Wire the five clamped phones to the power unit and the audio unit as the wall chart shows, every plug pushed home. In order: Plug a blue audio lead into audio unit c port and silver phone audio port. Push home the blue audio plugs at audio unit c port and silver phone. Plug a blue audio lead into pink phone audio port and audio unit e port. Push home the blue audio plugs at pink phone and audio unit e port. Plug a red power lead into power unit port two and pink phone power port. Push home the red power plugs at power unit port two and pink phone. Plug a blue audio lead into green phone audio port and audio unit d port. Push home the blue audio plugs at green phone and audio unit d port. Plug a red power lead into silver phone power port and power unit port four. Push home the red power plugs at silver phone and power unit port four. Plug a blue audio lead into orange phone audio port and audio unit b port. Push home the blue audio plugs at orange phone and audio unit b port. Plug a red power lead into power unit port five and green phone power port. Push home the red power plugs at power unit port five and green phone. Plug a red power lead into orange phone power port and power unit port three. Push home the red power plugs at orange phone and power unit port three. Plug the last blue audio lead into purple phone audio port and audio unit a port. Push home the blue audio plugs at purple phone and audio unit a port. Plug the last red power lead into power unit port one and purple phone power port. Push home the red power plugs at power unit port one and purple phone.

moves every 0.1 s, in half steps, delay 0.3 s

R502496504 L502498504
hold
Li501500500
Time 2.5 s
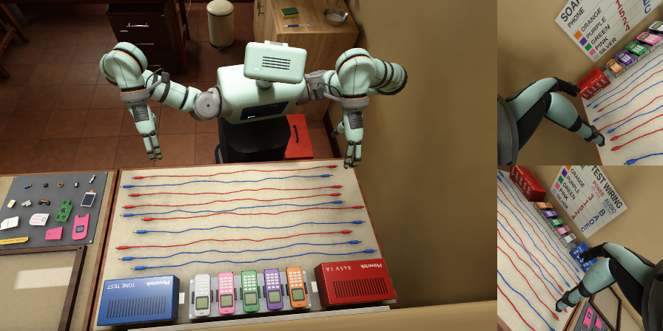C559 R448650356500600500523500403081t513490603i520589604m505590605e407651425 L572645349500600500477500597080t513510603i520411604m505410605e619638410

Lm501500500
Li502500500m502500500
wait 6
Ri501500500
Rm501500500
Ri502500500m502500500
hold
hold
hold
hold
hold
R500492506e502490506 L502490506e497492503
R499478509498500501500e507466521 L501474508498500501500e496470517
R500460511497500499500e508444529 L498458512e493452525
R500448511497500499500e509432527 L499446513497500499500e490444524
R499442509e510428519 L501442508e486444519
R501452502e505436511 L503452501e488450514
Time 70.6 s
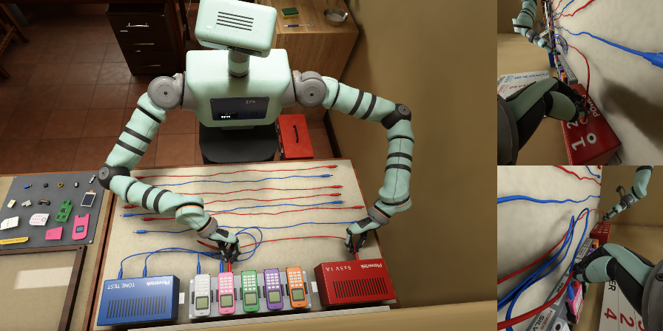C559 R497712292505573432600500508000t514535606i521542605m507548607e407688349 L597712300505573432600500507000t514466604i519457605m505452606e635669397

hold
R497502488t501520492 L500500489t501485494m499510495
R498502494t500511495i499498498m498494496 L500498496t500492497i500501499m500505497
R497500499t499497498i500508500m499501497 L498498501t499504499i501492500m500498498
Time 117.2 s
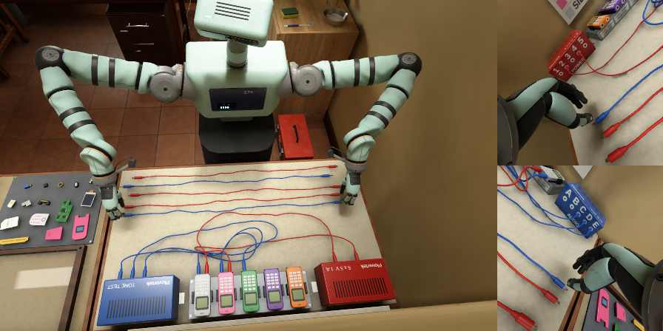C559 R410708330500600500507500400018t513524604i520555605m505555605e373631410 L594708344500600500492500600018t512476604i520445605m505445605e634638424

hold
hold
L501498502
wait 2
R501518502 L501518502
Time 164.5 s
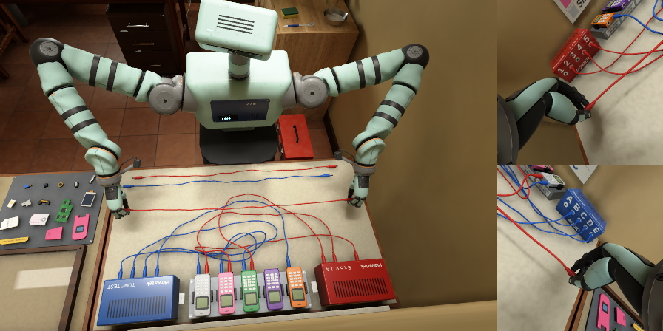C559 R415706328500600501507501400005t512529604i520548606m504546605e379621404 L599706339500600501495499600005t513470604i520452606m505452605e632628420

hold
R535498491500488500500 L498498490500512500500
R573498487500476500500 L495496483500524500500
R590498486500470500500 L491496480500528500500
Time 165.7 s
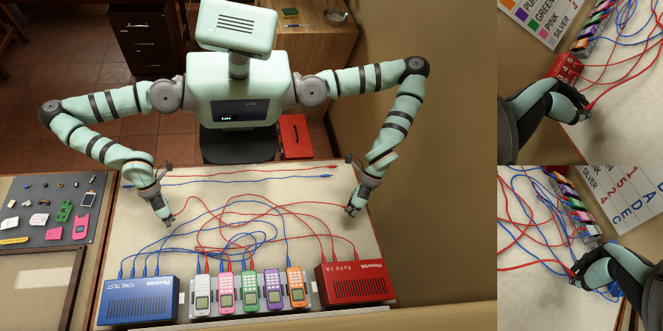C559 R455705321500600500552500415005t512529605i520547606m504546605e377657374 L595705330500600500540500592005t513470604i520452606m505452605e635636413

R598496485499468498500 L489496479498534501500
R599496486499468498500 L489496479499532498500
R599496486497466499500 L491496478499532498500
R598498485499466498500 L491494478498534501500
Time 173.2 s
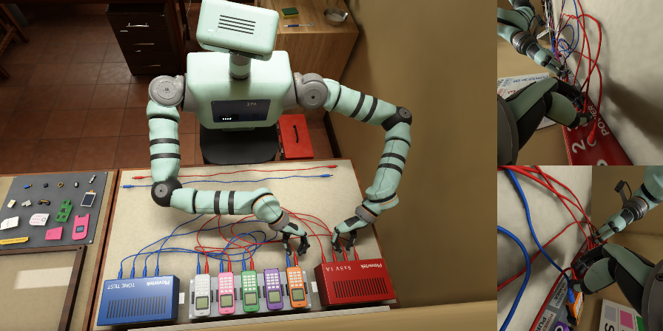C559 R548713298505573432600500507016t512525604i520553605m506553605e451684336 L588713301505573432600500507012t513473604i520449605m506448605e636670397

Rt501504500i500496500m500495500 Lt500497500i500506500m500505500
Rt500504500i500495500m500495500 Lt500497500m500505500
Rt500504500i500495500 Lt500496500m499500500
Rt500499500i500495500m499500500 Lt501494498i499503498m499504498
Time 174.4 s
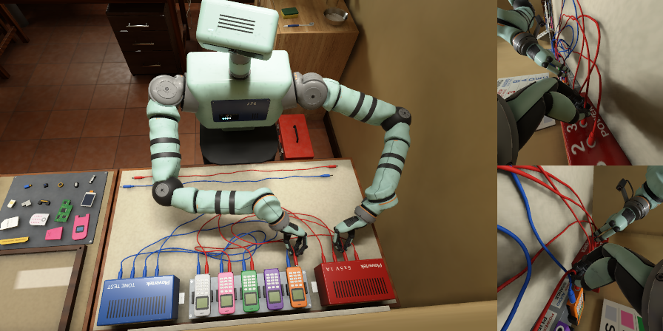C559 R548713297504573432600500507000t514532604i520540605m506546606e452684336 L587713301505573432600500507000t513468604i520458605m506455606e635670397

Ri498494497 Lt500491497m499506497
Rm500490495 Lt500490497i499504498
Lt501489496m499507497
R495500489 L500496489
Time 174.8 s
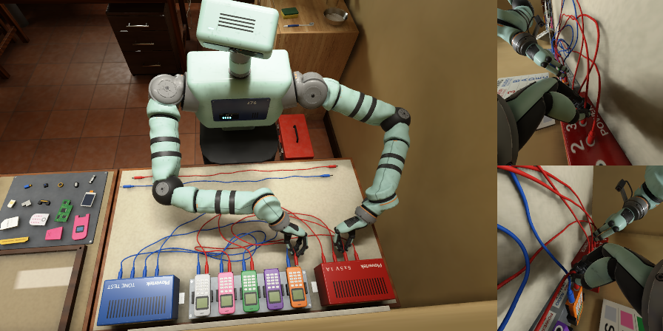C559 R549713297505573432600500507000t514533604i520540605m505547606e452683336 L588713301505573432600500507000t513468604i519459605m506455606e635671397

R494500485 L500496485t501487495i499505498m499508496
R494500481 L499496483
R494502476 L500498480t500486494i498507497m498510495
R495504478 L501500482
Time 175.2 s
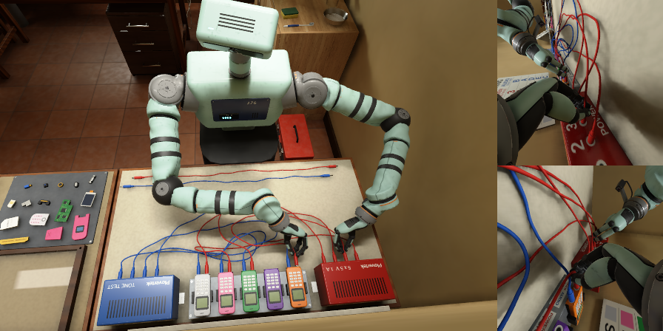C559 R548713297505573432600500507000t514533604i520540604m506547606e452683336 L588713300505573432600500507000t514467604i520459605m506454606e635671396

R494504481 L500502485t500485494m499511495
R494502481 L502500484
L502498484
R496500480 L500500485
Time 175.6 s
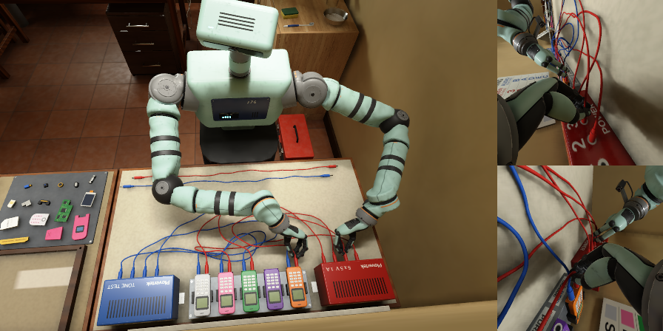C559 R548713296505573432600500508000t514533604i520540604m506547606e452683335 L588713299505573432600500507000t514467604i520459605m505453606e634672394

R499500481 L498500486
R497502482
R494502481 L500502485
hold
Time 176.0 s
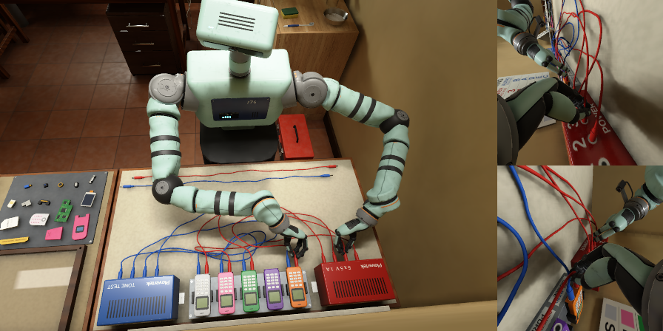C559 R548713296505573432600500508000t515533604i520540604m506547606e452683335 L588712299505573432600500507000t515467604i520459605m507454606e634672394

hold
R495502487t500512495i498496498m498491495 L498500490t500487495i498505498m498509495
R496500495t499503498i500503500m499497497 L498500496t499495498i500498500m498502497
R498498501t498494500i501511501m500505499 L498498501t498505500i501489501m499495499
R498496505t499490501i501513501m500507499 L496496506t498509500i500490500m500492499
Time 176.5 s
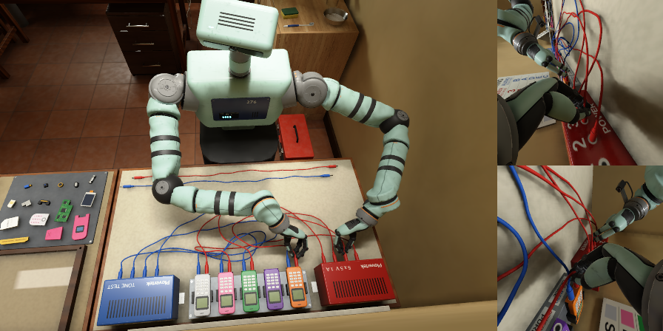C559 R548713296505573432600500508000t514534604i520540604m506547606e452683335 L588712299505573432600500507000t515467604i520459605m507454606e634672395

R497494508t499490501i501513501m500508500 Lt498510501i500487500m500491500
R497490508502500499500t499494501i500507501 L497490508500500500500i500493500m499495500
R498478510509500501500i499502500m500501500 L498478510509500501500t500502500
R496464510518500501500t500497501 L498464512518500501500
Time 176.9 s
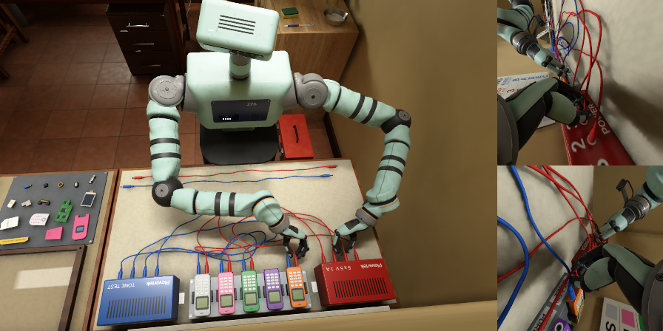C559 R548713296504573432600501507014t513527604i521552605m506554605e451683335 L588713299505573432600500507014t513474604i520449605m506447605e635671396

R489454511529502501500t500499500 L498456512527498502500t500499500
R479452511536504502500 L497456512534496503500
R452466514535506500500t500501500 L497464514535494505500
R425480512534510499500 L499476518533490506500
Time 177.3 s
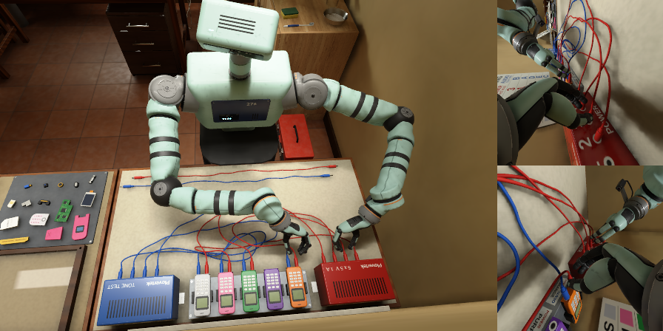C559 R547707298504582443600500506019t513523605i520554605m506555605e451677334 L588707302505581442600500508019t513476604i520445605m505445605e635665394

R410490512534514499500 L499486518533488506500
R403494513534516499500 L499492518533486506500
R401496512534516499500 L500496520531482506500
R398498511532518499500 L500496522527480508500
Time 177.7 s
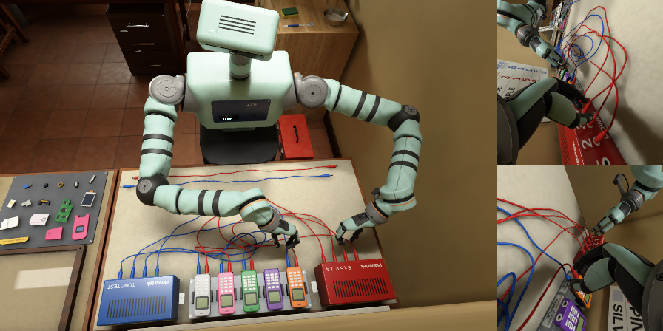C559 R533702302501594466600499499018t513524605i520554605m506555605e440673332 L588702306504594466599501515018t513476604i520445605m505445605e634660390

R394498512528522499500 L501496523523476508500
R393496515523526499500 L501496523519472505500
R391498516517530499500 L500494526515470505500
R391498516511532500500 L500494526510468504500
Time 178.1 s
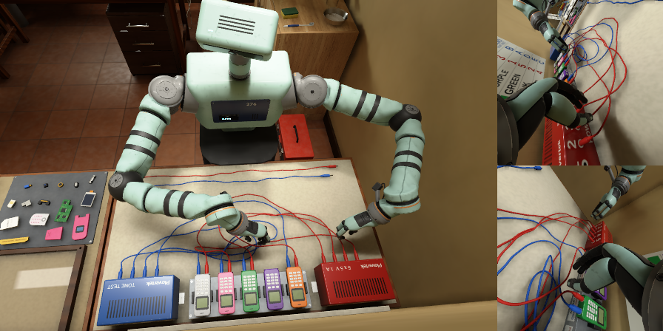C559 R511702305500599489599499484018t513524605i520554605m506555605e420671336 L588702310502599487595502531018t513476604i520445605m505445605e634657390

R396498516506534500500 L499496524505466502500
R400498514502536499500 L501498523503466501500
R402498515500536500500 L501496523503466501500
R407498516498536501500 L501496523501466502500
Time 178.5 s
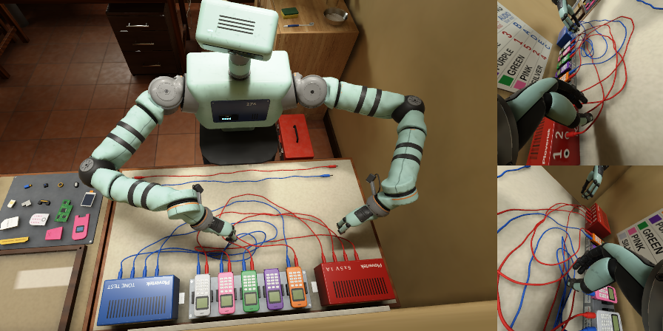C559 R488702308500600498592499461018t513524605i520554605m506555605e400668347 L589702316502600496584501554018t513476604i520445605m505445605e636652396

R408498513499536503500 L500498522500466500500
R406498514501536502500 L500498522500464500500
R407498516500536500500 L500496522500464500500
R407496516500536500500 L501494523500466500500
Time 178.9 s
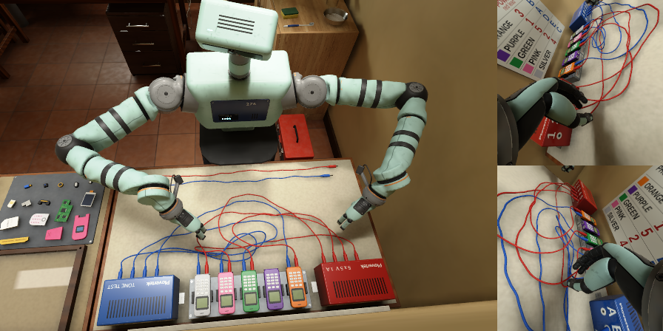C559 R467701311499600497577499437018t513524605i520554605m506555605e384661362 L589702321502600497567501574018t513476604i520445605m505445605e637646403

R407496516500534500500 L500496522499466503500
R409498515502534499500 L500498522501466502500
R408498513502536499500 L502496521501466502500
R408498513502536499500 L502496521501464502500
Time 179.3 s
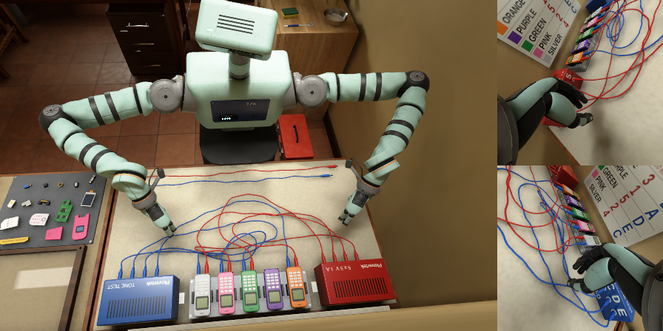C559 R446701315499600497557499418018t513524605i520554605m506555605e375649380 L589701325502600497545502589018t513476604i520445605m505445605e636640408

R409496515502536499500 L503498523501464502500
R409496515503536501500 L501498523503466501500
R409500515503534501500 L500502522503466501500
R413508515502532499500 L501512519501468502500
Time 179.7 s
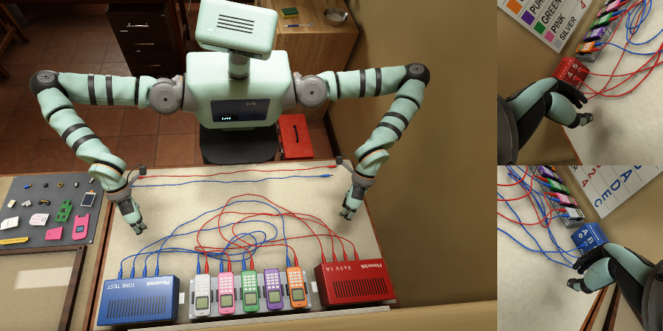C559 R425701317500600499532499405018t513524605i520554605m506555605e374633395 L590701330501600498519501598018t513476604i520445605m505445605e636637411

R439524511500524500500 L502526514501476502500
R468536507500514500500 L500534511501484502500
R488526503 L500522506
hold
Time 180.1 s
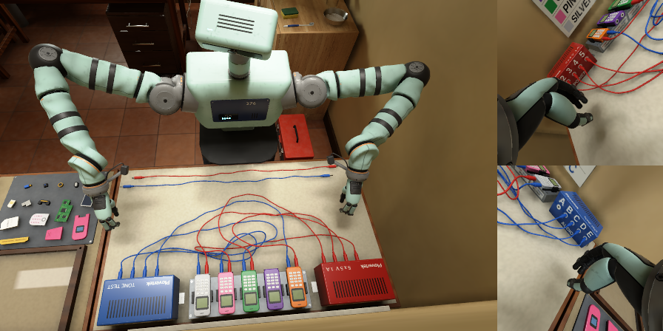C559 R407704320500600500510500400018t513524605i520554605m506555605e378624402 L590705334500600500496500600018t513476604i520445605m505445605e636638411

hold
hold
hold
hold
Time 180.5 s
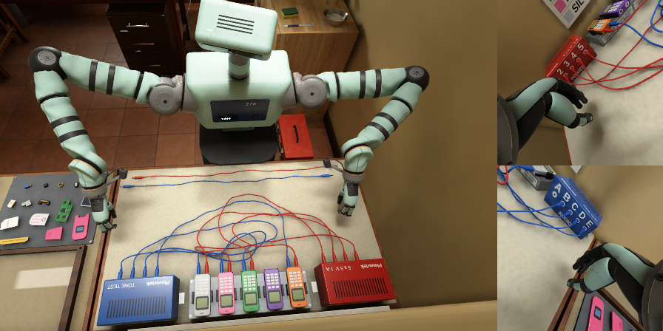C559 R406708320500600500507500400018t513524605i520554605m506555605e377625401 L590708334500600500493500600018t513476604i520445605m505445605e636640410

R503498501 L503498501
R503496501
hold
hold
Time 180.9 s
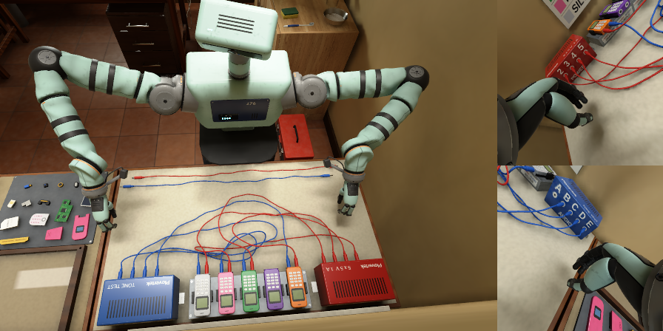C559 R406708320500600500507500400018t513524605i520554605m506555605e377626401 L590708334500600500493500600018t513476604i520445605m505445605e636639410

hold
R501498502 B496500500
B485500500
B470500500
R499492513498500501500 B457500500
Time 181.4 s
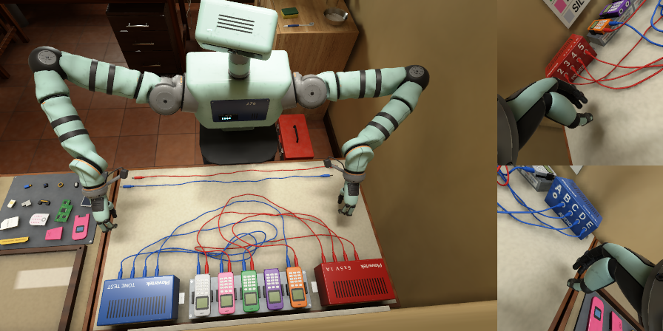C559 R406708320500600500507500400018t513524605i520554605m506555605e377626401 L590708334500600500493500600018t513476604i520445605m505445605e636639411

R498490516 B449500499
B447500499
B451501500
L501504491502500499500 B460501500
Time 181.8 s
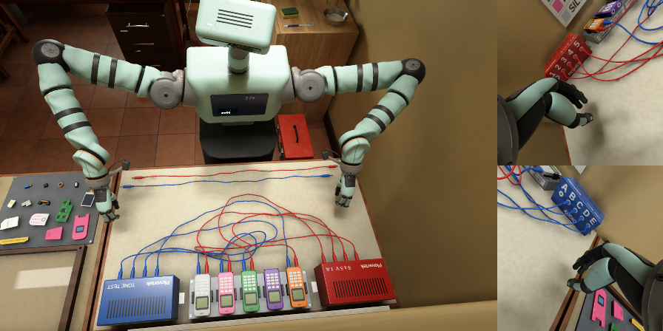C559 R405708335500600501507501400018t513524605i520554605m506555605e376625420 L589708349500600500493500600018t513476604i520445605m505445605e634638429

B473500500
B488500500
L501500491
hold
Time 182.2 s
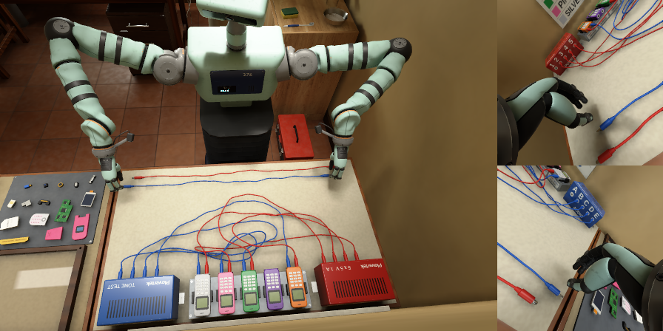C559 R404707357500600500507500400018t513524605i520554605m506555605e374626437 L588708370500600500493500600018t513476604i520445605m505445605e634640446

hold
hold
hold
hold
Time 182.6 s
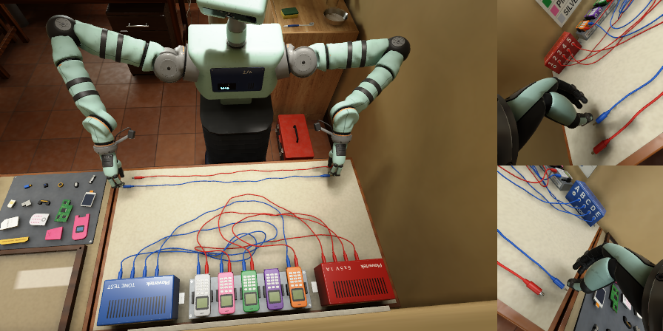C559 R404708356500600501507501400018t513524605i520554605m506555605e374626437 L588708370500600501493499600018t513476604i520445605m505445605e634640446

hold
hold
hold
R500518504 L500518504
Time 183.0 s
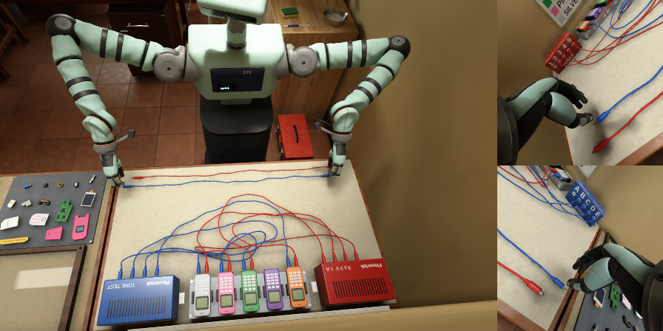C559 R404708357500600500507500400018t513524605i520554605m506555605e374626437 L588708371500600500493500600018t513476604i520445605m505445605e634640446

R500540506 L499540507
R500548504 L500548506500498500500
R499548503 L500548504
R499540503 L499540503
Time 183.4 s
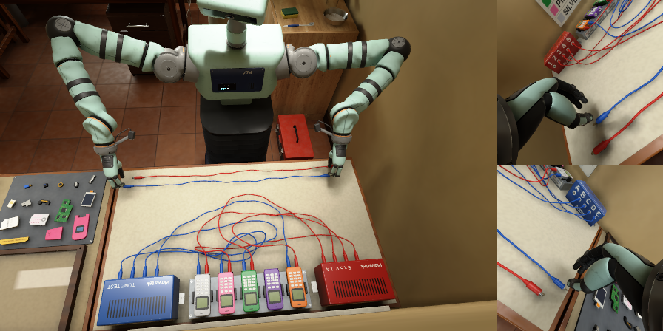C559 R403711357500600500507500400018t513524605i520554605m506555605e373629436 L588711371500600500493500600018t513476604i520445605m505445605e634642445

R500528504 L502528504
R502512504 L502512504
hold
Li500501500
